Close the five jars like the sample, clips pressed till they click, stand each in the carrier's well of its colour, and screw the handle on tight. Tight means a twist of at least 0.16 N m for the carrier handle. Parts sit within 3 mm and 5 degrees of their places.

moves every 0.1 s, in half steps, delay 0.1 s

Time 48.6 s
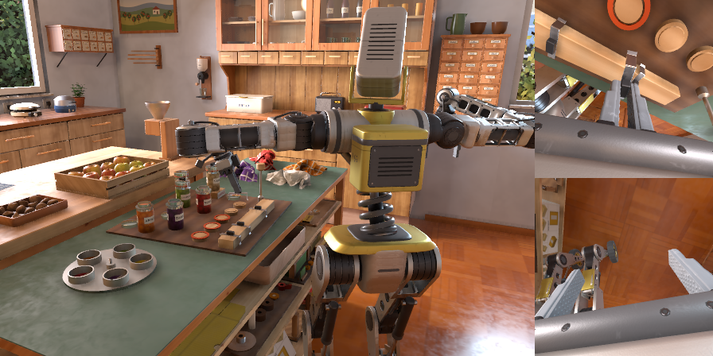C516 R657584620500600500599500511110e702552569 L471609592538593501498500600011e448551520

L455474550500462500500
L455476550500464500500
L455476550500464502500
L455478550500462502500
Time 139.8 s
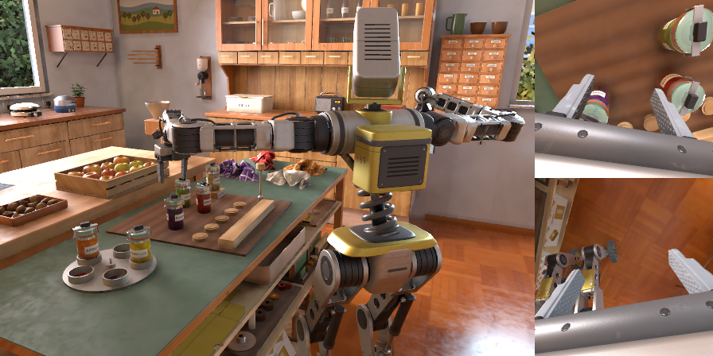C516 R641584632500600500596500528110e695551590 L415601597491599510575500566074e445549521

L507498597491466489500
L507498595493468489500e515496624
L508502583495472493500
L506508563496480496500
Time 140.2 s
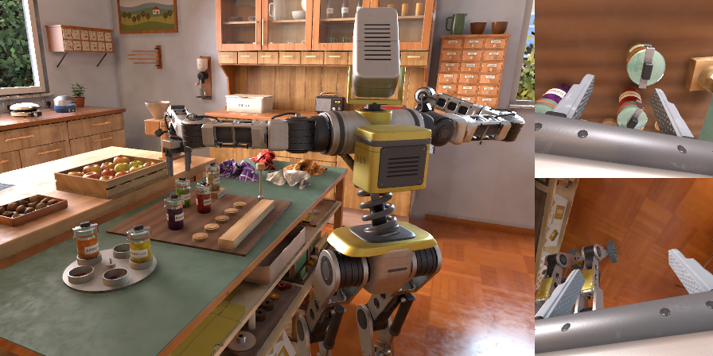C516 R641584632500600500596500528110e695551590 L416600618498600502556500583074e446551548

L503512536498488496500
L499506514
hold
hold
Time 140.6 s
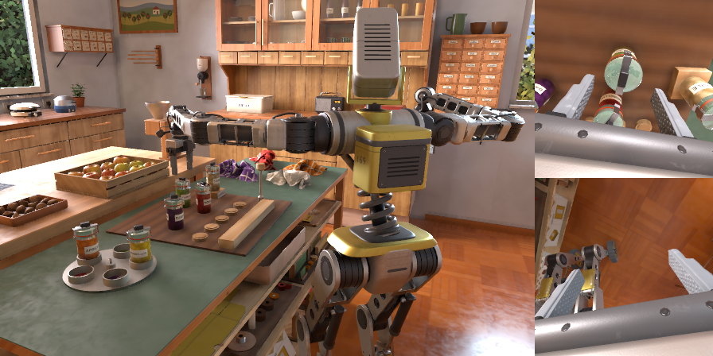C516 R641584632500600500596500528110e695551590 L417602625500600500549500587074e450551561

hold
L498522500498500500500
L498542498
L498542500
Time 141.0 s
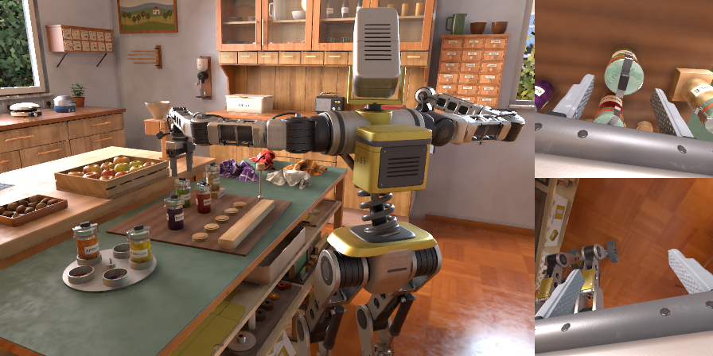C516 R641584632500600500596500528110e695551590 L417605625500600500549500587074e450551561

L500530500
L502526500
L500528500
L500526500
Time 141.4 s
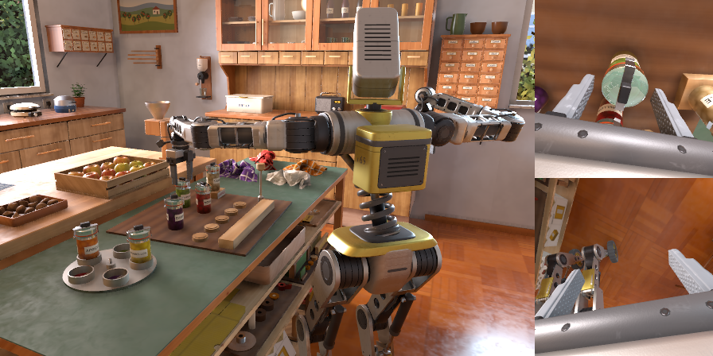C516 R641584632500600500596500528110e695551590 L417612625500600500549500587074e450555561

L500522500
L500512500
L500504500
hold
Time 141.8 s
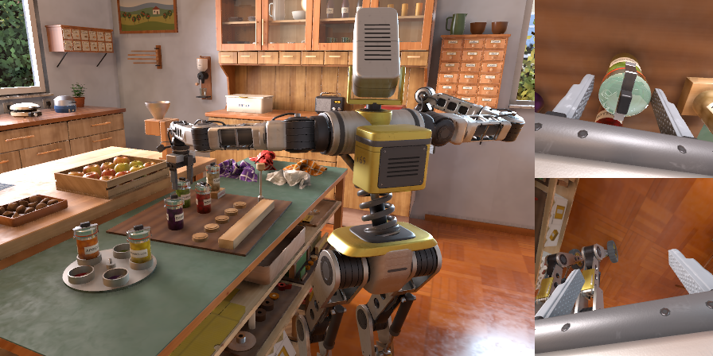C516 R641584632500600500596500528110e695551590 L417616625500600500549500587074e451556561

L500500500500498502472
hold
L500500500500500500500
hold
hold
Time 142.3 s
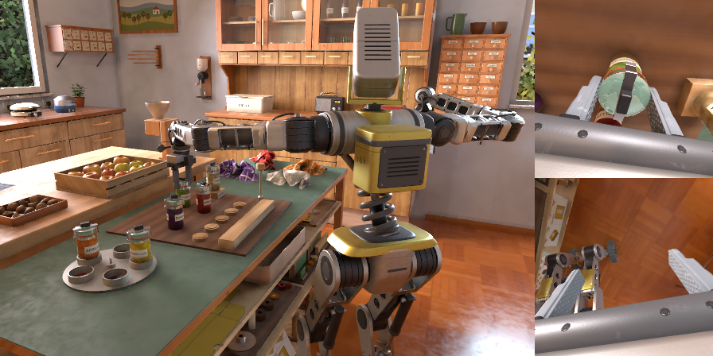C516 R641584632500600500596500528110e695551590 L417616625499600500548501588057e450557561

L500500500
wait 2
L500484500
L500466500
L500446500
L500438500
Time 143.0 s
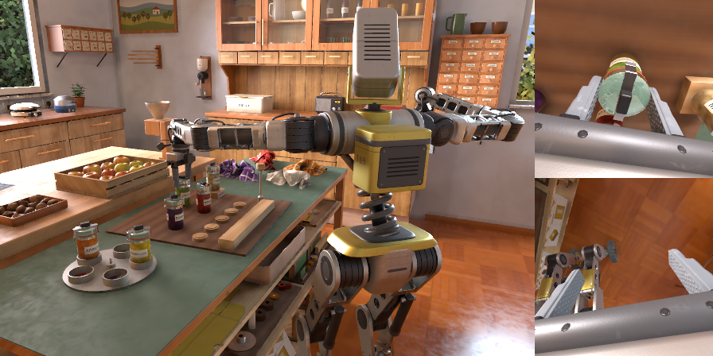C516 R641584632500600500596500528110e695551590 L417613625500600499548501588057e450555561

L500458500
hold
hold
L496488478
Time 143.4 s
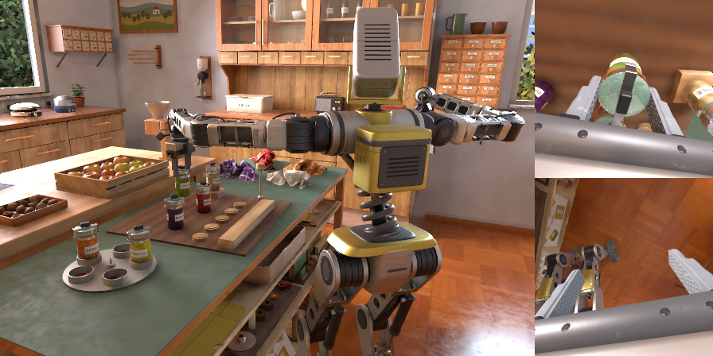C516 R641584632500600500596500528110e695551590 L417605625500600500548501587057e450552561

L491476451
L483464428e477486428
L482458416e478480416
L480456410
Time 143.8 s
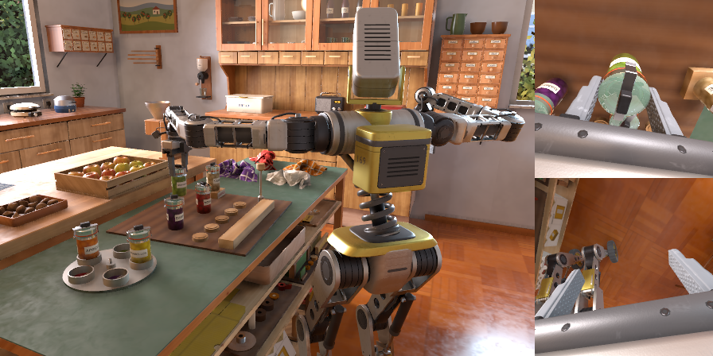C516 R641584632500600500596500528110e695551590 L414601615499600500548500587057e447551551

L480456410
L480456410
L480456408
L479464406
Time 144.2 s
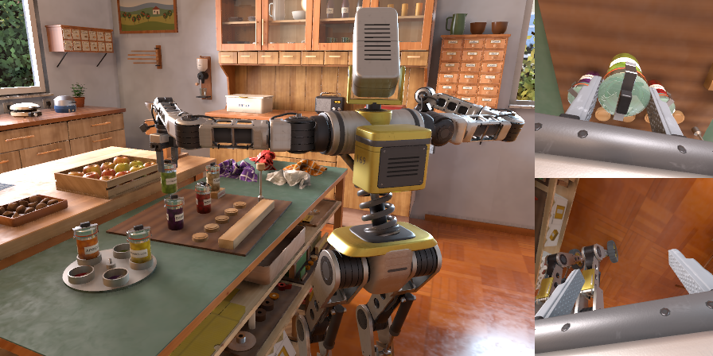C516 R641584632500600500596500528110e695551590 L410591595499600500548500588057e444548533

L479474404
L479486404
L479496402
L479512402
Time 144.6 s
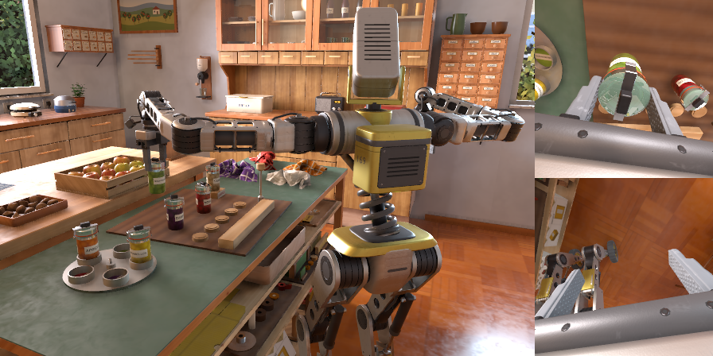C516 R641584632500600500596500528110e695551590 L405586574499600500548500587057e446548516

L479524406
L478532408e522506440
L480538408
L480540410
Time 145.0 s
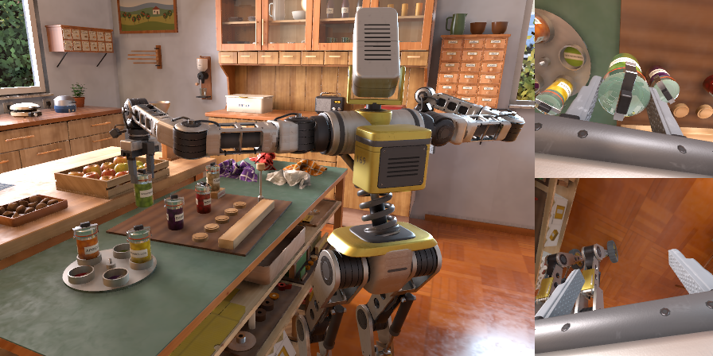C516 R641584632500600500596500528110e695551590 L401591553500600500549500587057e451548502

L480538410
L480538412
L482536418
L488532439e512508479
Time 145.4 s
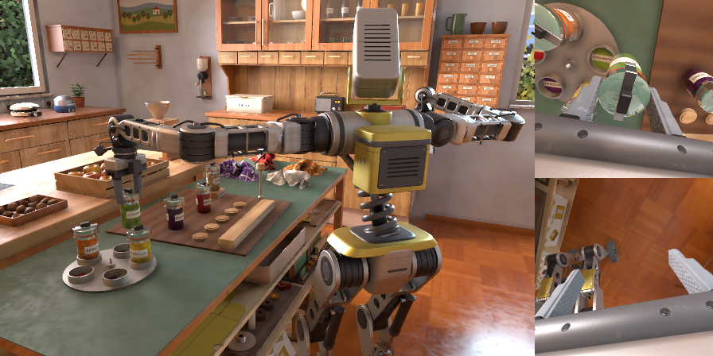C516 R641584632500600500596500528110e695551590 L396600533500600500549500587057e456548492

L492528461
L496514484
hold
hold
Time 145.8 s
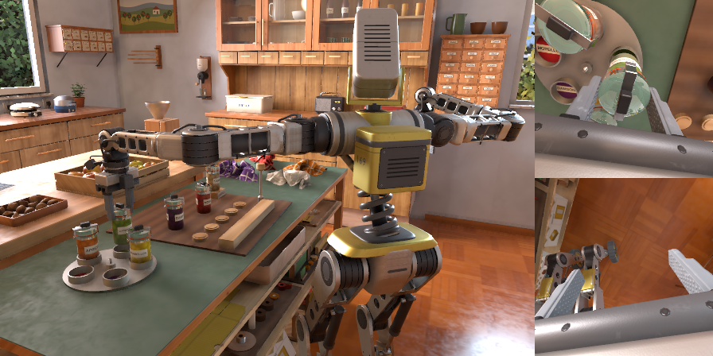C516 R641584632500600500596500528110e695551590 L394606523500600500549500587057e458549489

L500498500
hold
L500506500
L500520500
L500532500
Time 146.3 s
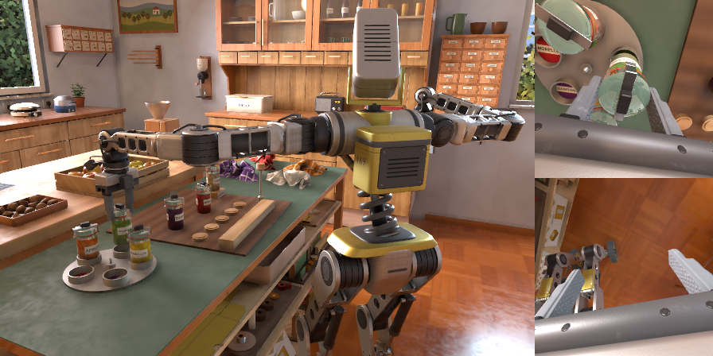C516 R641584632500600500596500528110e695551590 L394607523500600500548501587057e458549489

L500538502
L502534502
L502520500
L500506500
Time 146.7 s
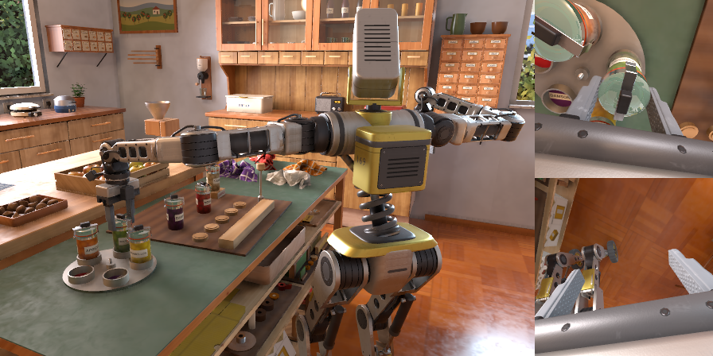C516 R641584632500600500596500528110e695551590 L394615523500600500548501588057e457550490

L500500500
hold
hold
L500502500502500500515
hold
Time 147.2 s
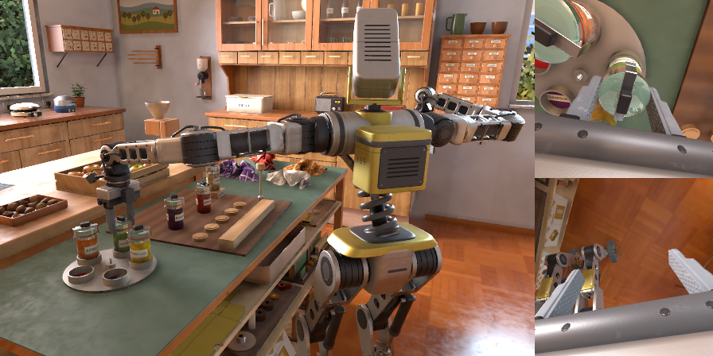C516 R641584632500600500596500528110e695551590 L394616523500600500548501588057e457550490

hold
hold
L500486500
L500460500
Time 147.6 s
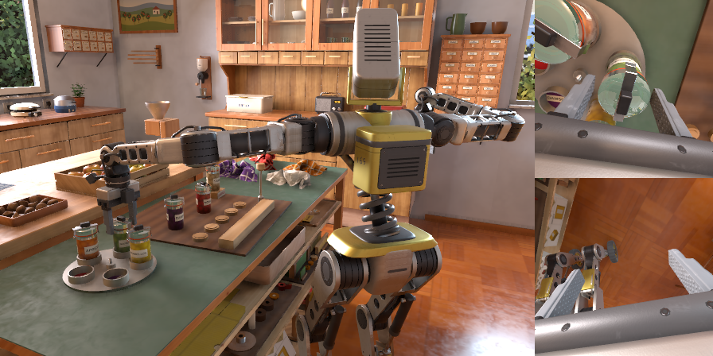C516 R641584632500600500596500528110e695551590 L394616523499600500548500588072e457550490

L504444504
L509442513500498500500
L517454536500496500505
L532474565502496502500
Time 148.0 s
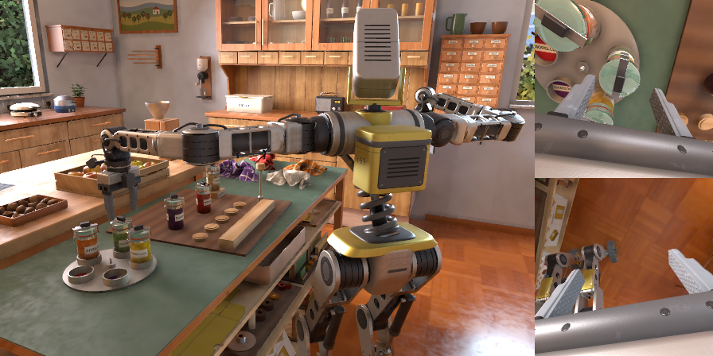C516 R641584632500600500596500528110e695551590 L395604525499600501547500588072e458548489

L542490586501494506500e496506504
L546496591501492506497
L546498593504494504500
L545498595504494504500
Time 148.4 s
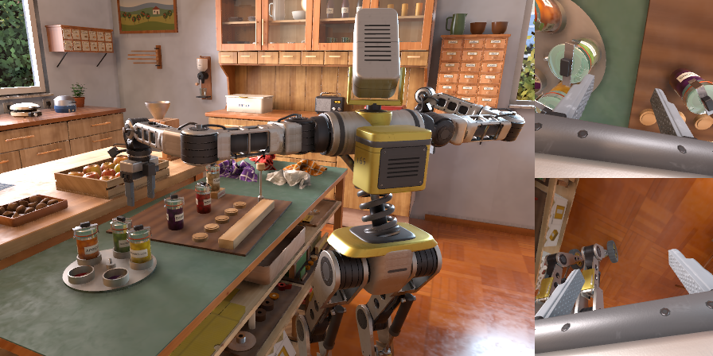C516 R641584632500600500596500528110e695551590 L404602544495600502543501590074e457549490

L547498595504494504500
L548498593503494506500
L546498593503494506500
L546496593504494504500
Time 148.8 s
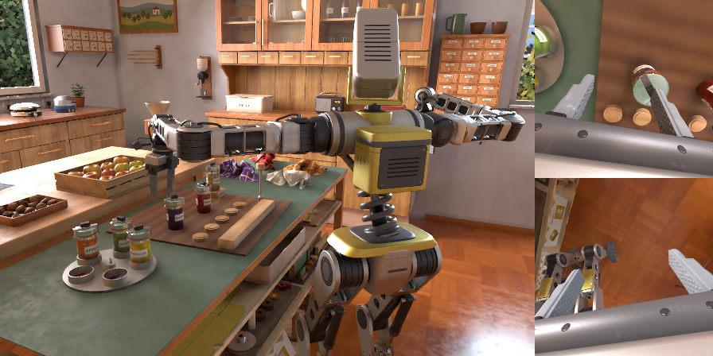C516 R641584632500600500596500528110e695551590 L415602565490599503539501592074e453548497

L546496593504492504500
L546498593503492506500
L548498593503494506500
L546498593501494506500
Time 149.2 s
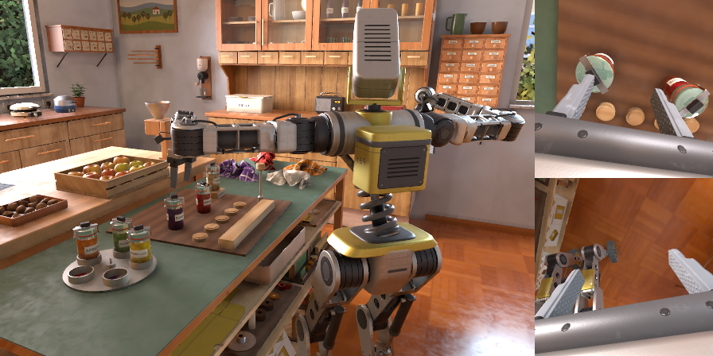C516 R641584632500600500596500528110e695551590 L425601585486599505534500594074e447549510

L544498590502494504500e484498581
L544498588504494504500e490494581
L537502574503494506500e495498572
L527510553e499502552
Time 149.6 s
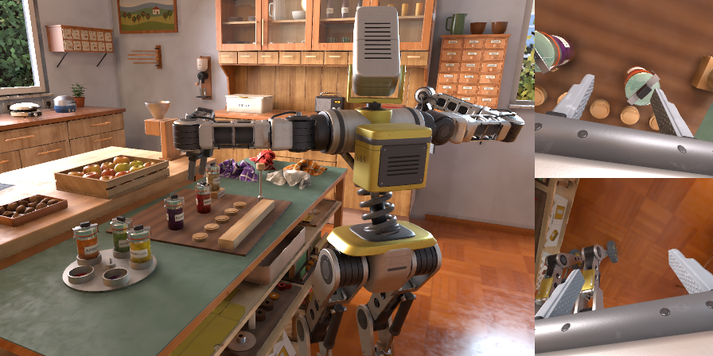C516 R641584632500600500596500528110e695551590 L435600605481598506529500596074e444549528

L515510532
L507506513
hold
hold
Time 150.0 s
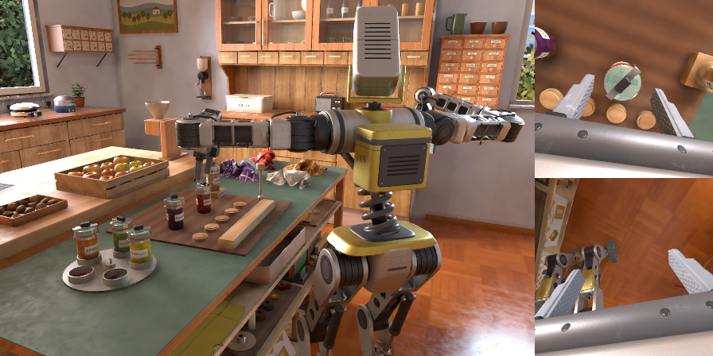C516 R641584632500600500596500528110e695552590 L438602611480598506528500596074e444549536

hold
L500520500
L502542500500498502500
L502552500
L500550502
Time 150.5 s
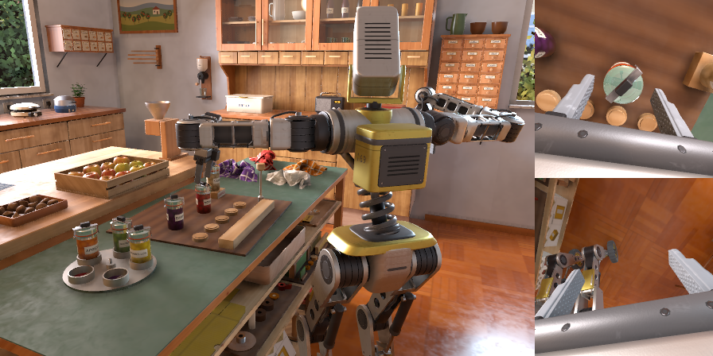C516 R641584632500600500596500528110e695552590 L438607611480598505528500596074e444550536

L500538502
L500526500
L500514498
hold
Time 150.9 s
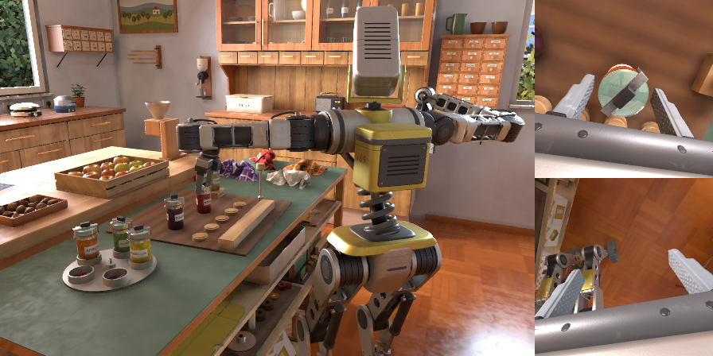C516 R641584632500600500596500528110e695552590 L438616611479598505527500596074e444552537

hold
L500498500500502500472
hold
hold
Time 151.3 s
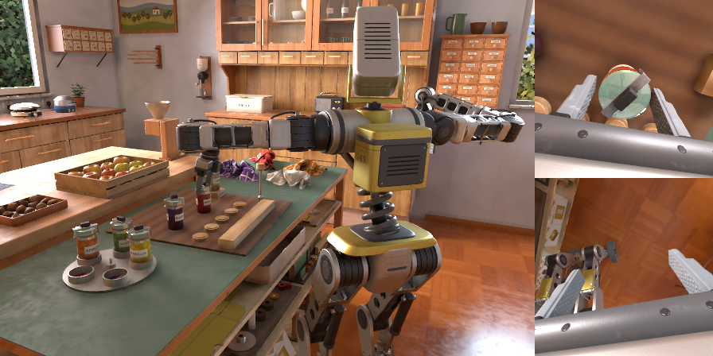C516 R641584632500600500596500528110e695552590 L438616611479598506528500596057e444552537

hold
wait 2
L500484502
L500466502
L500448500
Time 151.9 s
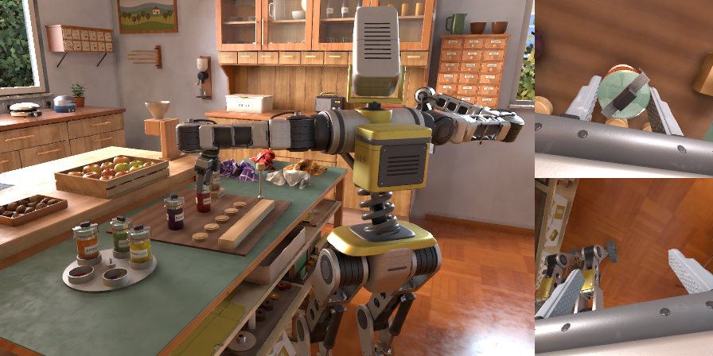C516 R641584632500600500596500528110e695552590 L438614611480598506528500596057e444552537

L502440498
L502458500
hold
hold
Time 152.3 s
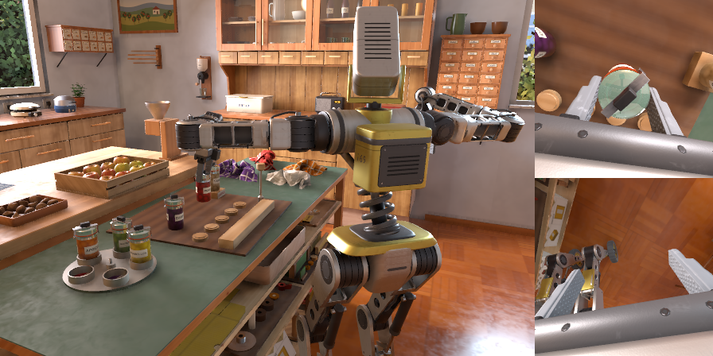C516 R641584632500600500596500528110e695552590 L438605611480598506528500596057e444550536

L490482481502498500500
L478462458
L470446437500498500500
L465438426
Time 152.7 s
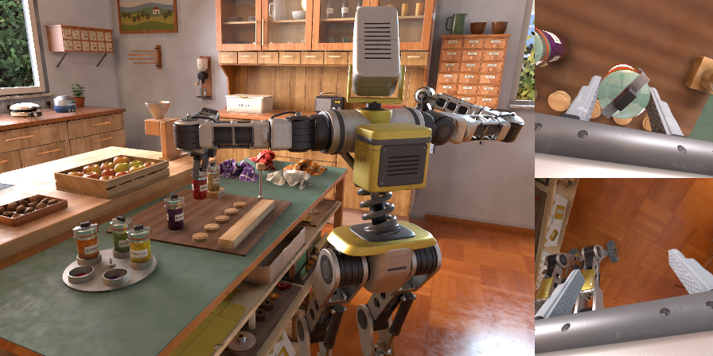C516 R641584632500600500596500528110e695552590 L435600605479598506527500596057e444549531

L463434422500498500500
L461436420500496500500
L458448416e514504433
L456462410500498500500e516510433
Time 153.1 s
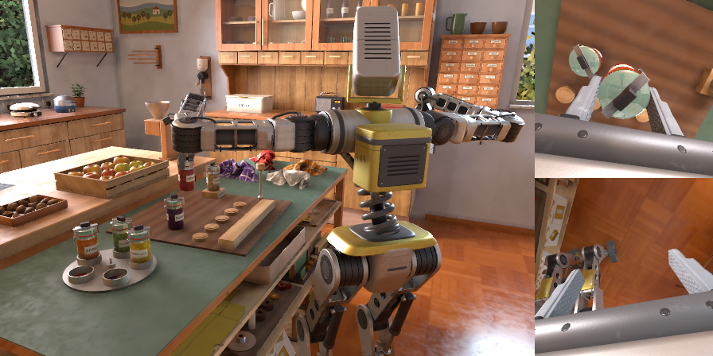C516 R641584632500600500596500528110e695552590 L426586587480598506525500597057e446547516

L455478405498496500500e522512432
Re498498500 L453492403e526512434
L451498403500496500500e532512437
L453498403e532512441
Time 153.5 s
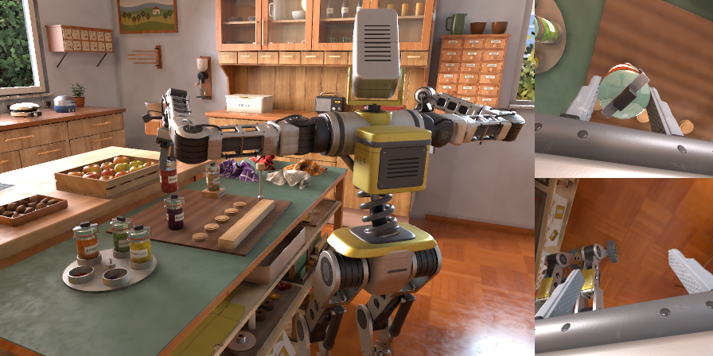C516 R641584632500600500596500528110e695551590 L416582566480598505524500597057e451550501

L453498403500498502500e531510449
L453498403500496502500
L453498403
L453498403498496500500
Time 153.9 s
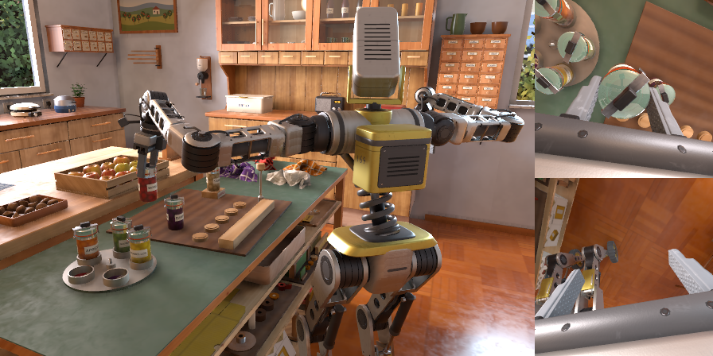C516 R641584632500600500596500528110e695552590 L405582545479598505521499598057e458552489

L453498403
L453498405500498500500
L453498405500496500500e513506487
L453500403
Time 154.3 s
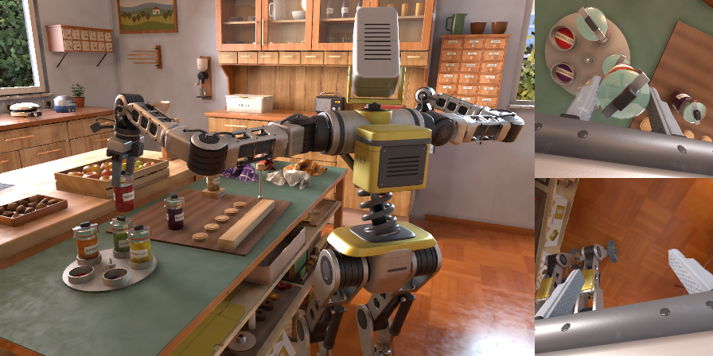C516 R641584632500600500596500528110e695552590 L395582523480598505519499598057e463552483

L453506405500496502500
L455512405
L456530412
L461550424498498500500
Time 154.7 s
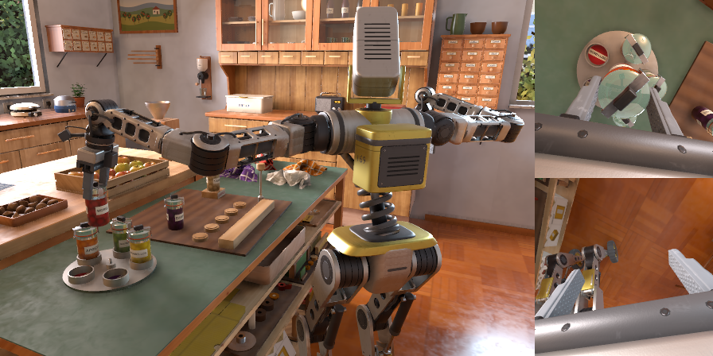C516 R641584632500600500596500528110e695552590 L384585502479598504517499599057e463552482

L469570443
L478580460500498502500
L486570475500498502500
L493550487
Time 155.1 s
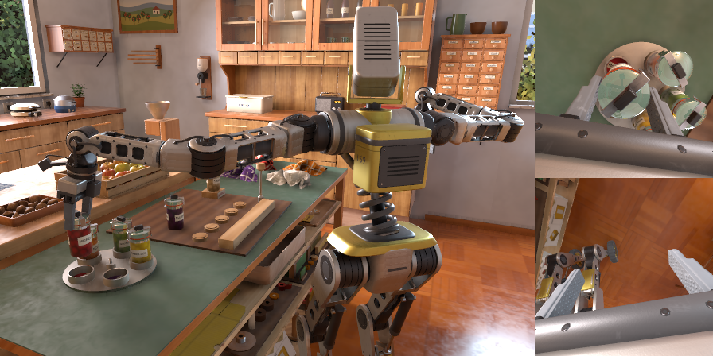C516 R641584632500600500596500528110e695552590 L378601489479598504515500599057e462554484

L496524498
hold
hold
hold
hold
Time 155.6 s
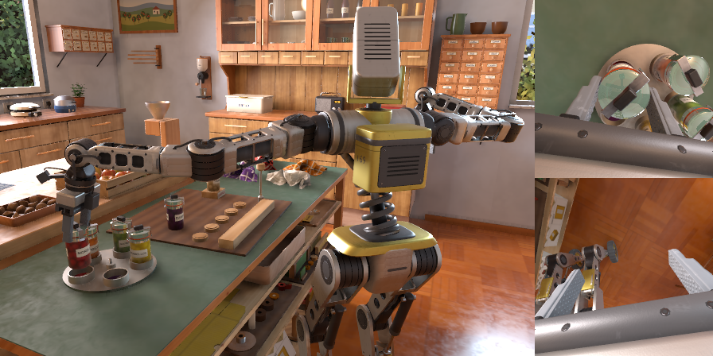C516 R641584632500600500596500528110e695552590 L378606488479598503515500599057e461556485

L500512502
L500528502
L500536500500500498500
L500538500
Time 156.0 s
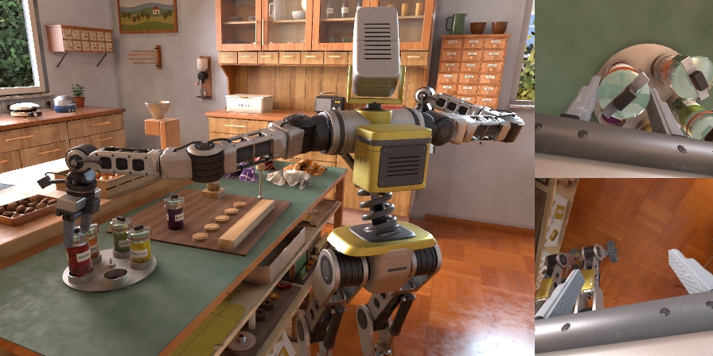C516 R641584632500600500596500528110e695552590 L377611489479598503515500599057e461557485

L500526502
L502512500
L502504498
hold
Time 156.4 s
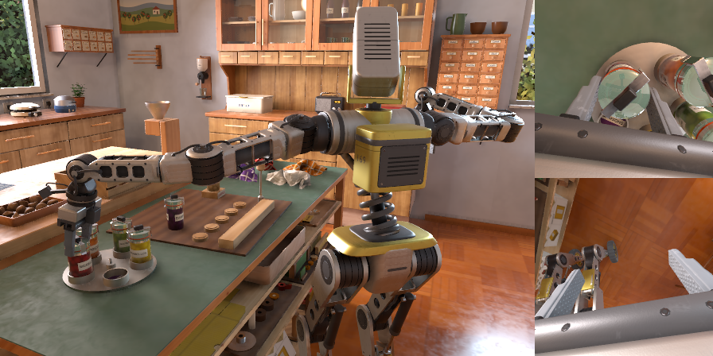C516 R641584632500600500596500528110e695552590 L377616489480598503515500599057e461559487

hold
L500502500500500500515
hold
hold
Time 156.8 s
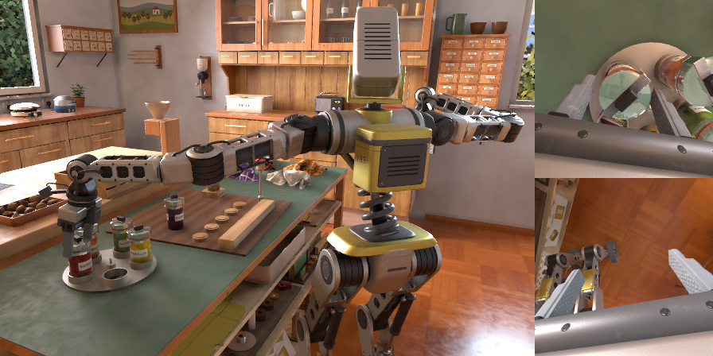C516 R641584632500600500596500528110e695552590 L377616489479598503515500599072e461559486

hold
L500494500
L500470500
L502446502
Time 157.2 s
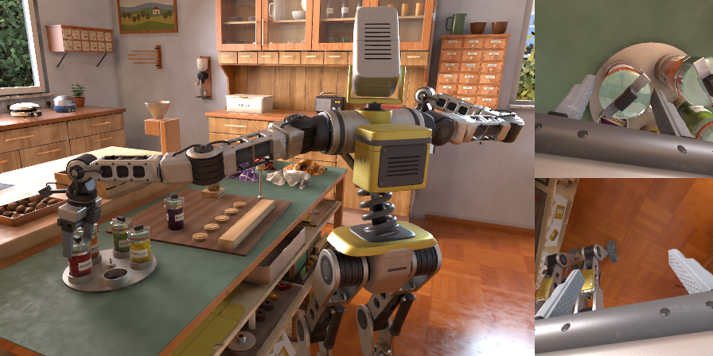C516 R641584632500600500596500528110e695552590 L377614489479598504515500599072e461558486

L507438513498498500500
L515446530498494498505
L529466557500490496500e509500487
L543486582501486494500
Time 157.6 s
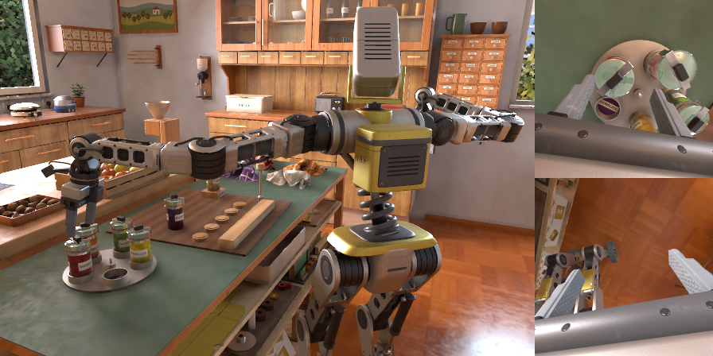C516 R641584632500600500596500528110e695552590 L380603494480598502512500599077e462555484

L549494595499482492497
L553498599499482492500
L553500599501482492500
L551500599503482492500
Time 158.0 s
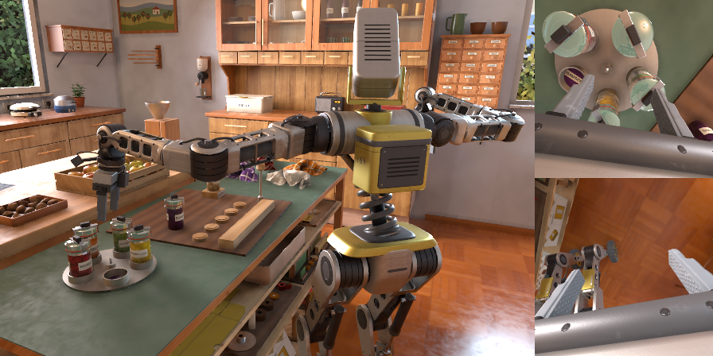C516 R641584632500600500596500528110e695551590 L391601514485599499499501600074e463556483

L551500601503484492500
L551498601501484490500e477502530
L551498599501482490500
L551498599503482492500
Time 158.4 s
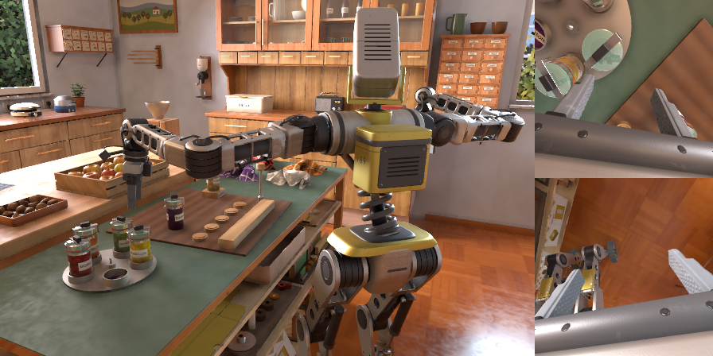C516 R641584632500600500596500528110e695551590 L402601536491600498486501599074e460556487

L553498597503482492500
L551498597503482492500
L549498597503484492500
L548500593503484494500
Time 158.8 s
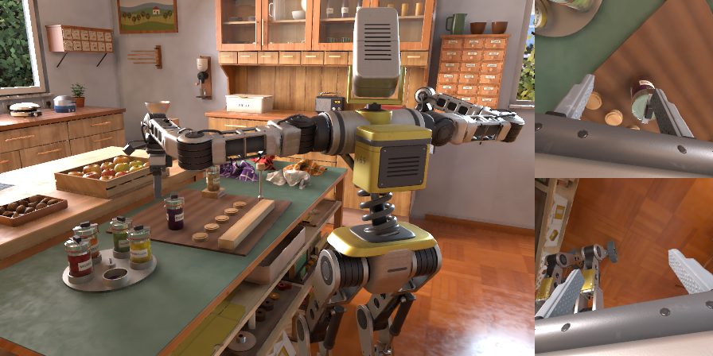C516 R641584632500600500596500528110e695552590 L415600561497600499471500596074e452552499

L538506572502488496500
L524512546502492496500
L512510523
hold
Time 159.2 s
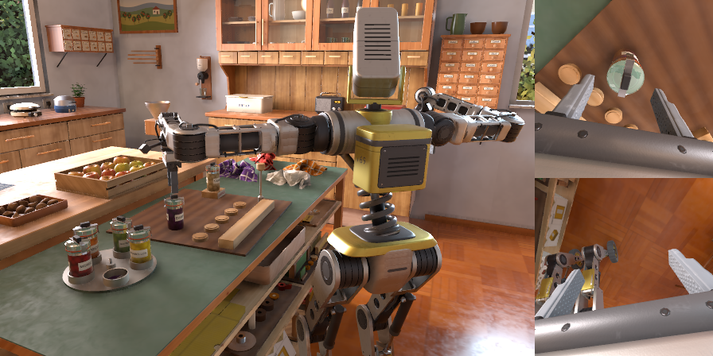C516 R641584632500600500596500528110e695552590 L421602572500600500465500594074e449551506

hold
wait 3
L498498500
hold
hold
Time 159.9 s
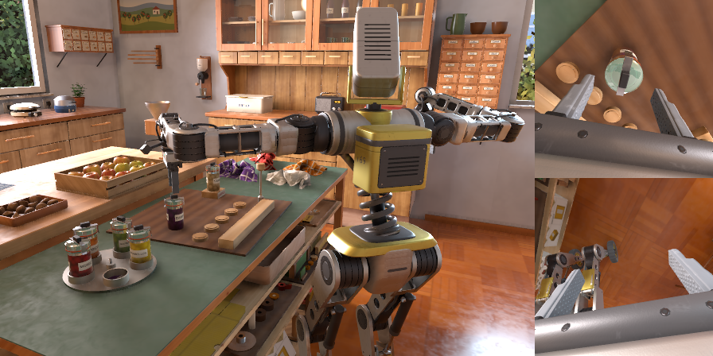C516 R641584632500600500596500528110e695552590 L421602572500600500465500594074e449551506

hold
L500522500
L500542500500498500500
L500542500
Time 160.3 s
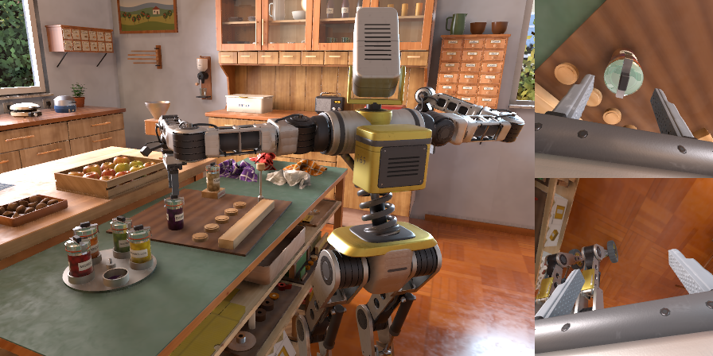C516 R641584632500600500596500528110e695552590 L421605572500600500465500594074e449551506

L500530500
L500526500
L500526500
L500526500
